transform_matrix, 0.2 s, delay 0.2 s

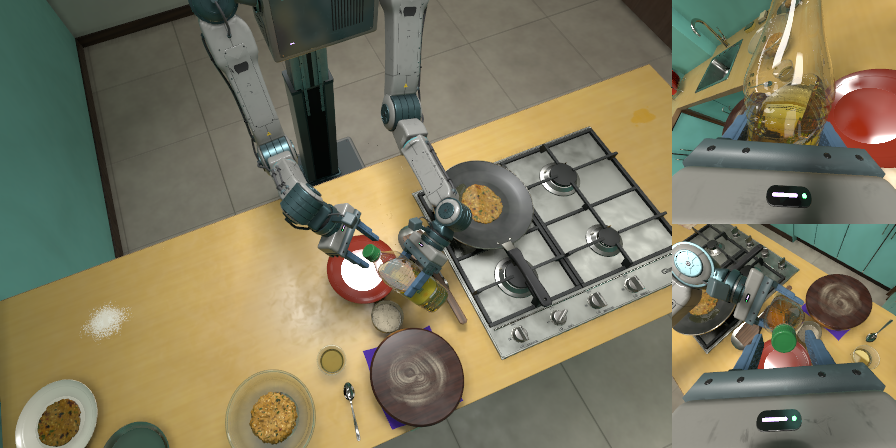R 676 -112 263, 46 53 -71, 74 -67 -2, 60. L 747 -47 149, 38 -78 -50, -83 -5 -56, 79. Camera 974 -273 1167, -39 12 -91, 37 93 -4
right matrix: 0.493 0.740 0.458 0.676 0.517 -0.672 0.530 -0.112 0.700 -0.024 -0.714 0.263; gripper: 0.060
left matrix: -0.409 -0.830 0.380 0.747 -0.628 -0.046 -0.776 -0.047 0.662 -0.556 -0.503 0.149; gripper: 0.079

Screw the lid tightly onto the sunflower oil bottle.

right matrix: 0.492 0.739 0.459 0.645 0.517 -0.673 0.530 -0.172 0.701 -0.024 -0.713 0.299
left matrix: -0.402 -0.841 0.362 0.737 -0.612 -0.047 -0.790 -0.041 0.681 -0.539 -0.495 0.156; gripper: 0.069
